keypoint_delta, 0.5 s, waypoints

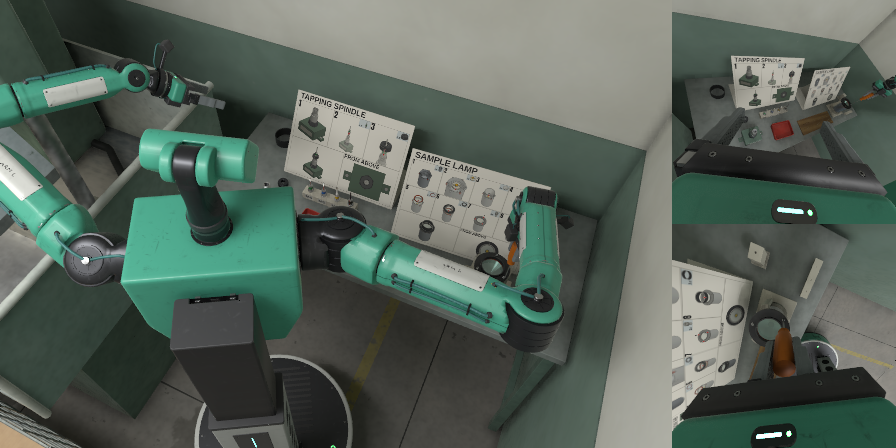R 468 1197 775, 1 100 -1, 10 -1 -99, 25. L -334 938 1098, 76 58 31, 53 -27 -80, 110. Base. Camera 2283, -1 81 59, 100 1 0

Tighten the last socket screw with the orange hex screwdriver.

R501500502485500462513501536 L500500500500499500500499500 B500500500
